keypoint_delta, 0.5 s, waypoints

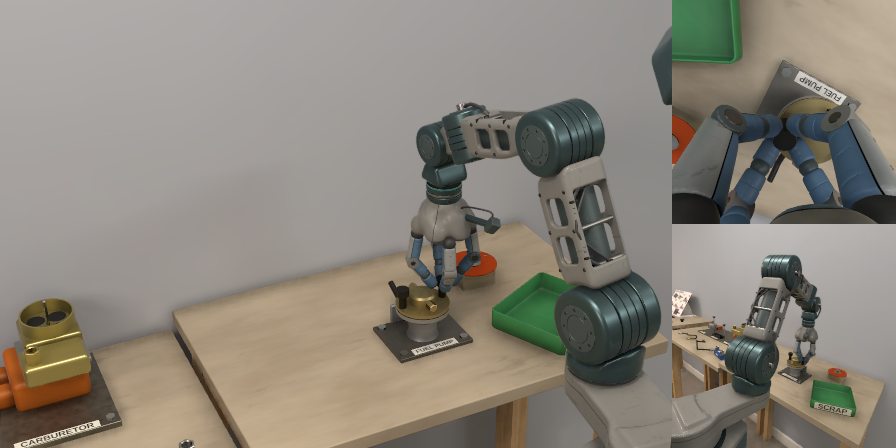R 149 1031 1668, 0 100 -1, -99 0 -11, 16, tips 0 -16 156, 17 0 157, 0 19 157, -18 0 157. Base. Camera 1142, -2 48 88, 100 4 0

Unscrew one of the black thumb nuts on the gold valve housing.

R497500503472499516529499484t500528480i458500464m500454464r544500464 B500500500
